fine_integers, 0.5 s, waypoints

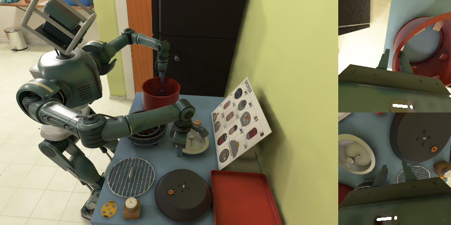R 585 -161 150, 0 0 -100, 0 -100 0, 40. L 357 399 138, -1 0 -100, 18 -98 -1, 28. Base. Camera 660 -734 803, -17 76 -62, 97 24 2
58493,-16102,14955,-31415,6,-29,4037,35711,39869,13834,-31247,-2801,169,2774,0,0,0

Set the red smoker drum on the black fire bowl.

58500,-16107,14947,-31416,7,-27,4037,35705,39856,9047,-31253,-2808,140,2774,-14,-18,0
